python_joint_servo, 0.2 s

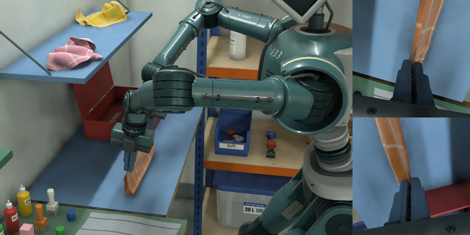R joints 103 20 -124 91 -87 60 -21, 507 -103 87, 15 -6 -99, 99 1 15, 3. L joints 102 28 -122 96 -89 56 -24, 503 119 90, 16 -6 -98, -99 0 -16, 3. Torso joints 382. Base. Camera 150 1269 799, 17 -89 -42, -98 -19 0
right.servo_j([1.801, 0.348, -2.169, 1.591, -1.521, 1.056, -0.371])
right.gripper.move(0.003)
left.servo_j([1.785, 0.493, -2.129, 1.676, -1.558, 0.983, -0.413])
left.gripper.move(0.003)
torso.move(0.382)
base.move(0.000, 0.000, 0.000)

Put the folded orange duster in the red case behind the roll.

right.servo_j([1.865, 0.351, -2.199, 1.701, -1.637, 1.039, -0.223])
right.gripper.move(0.005)
left.servo_j([1.833, 0.539, -2.143, 1.788, -1.677, 0.935, -0.301])
left.gripper.move(0.005)
